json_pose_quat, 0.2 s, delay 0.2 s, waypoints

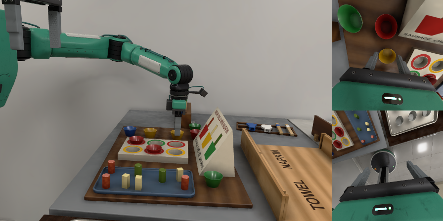R 444 -169 366, 0 0 -100, 0 -100 0, 110. L 659 335 49, 0 0 -100, 17 -99 0, 56. Base. Camera 786 -683 386, -16 95 -25, 98 18 4
{"right": {"position": [0.444, -0.169, 0.366], "rotation": [0.000, 1.000, 0.000, -0.001], "gripper": 0.110}, "left": {"position": [0.659, 0.335, 0.049], "rotation": [0.002, 0.997, 0.083, -0.001], "gripper": 0.056}, "base": [0.000, 0.000, 0.000]}

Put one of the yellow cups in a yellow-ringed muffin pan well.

{"left": {"position": [0.659, 0.335, 0.045], "rotation": [0.005, 0.996, 0.088, 0.000], "gripper": 0.051}, "base": [0.001, 0.000, 0.000]}
